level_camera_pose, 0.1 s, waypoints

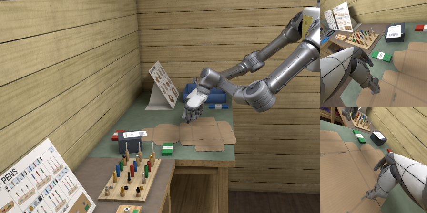R 161 636 2029, 0 100 0, -87 0 -49, 49, tips 11 6 134, 16 96 136, 7 47 80, -11 43 71. L 126 589 1781, -3 97 22, 70 -14 70, 26, tips 15 -20 122, 17 -78 124, 6 -47 80, -11 -43 71. Base. Camera 720, -1 27 96, 100 5 0
R540659757500600500413500451049t500500500i500500500m500500500r500500500 L531647695497597522570486570026t500500500i500500500m500500500r500500500 B500500500

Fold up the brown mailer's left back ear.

R539665756500600500413500450049m500500501 L531654696495597524563485576023t501497500i500500499r500500501 B500499500
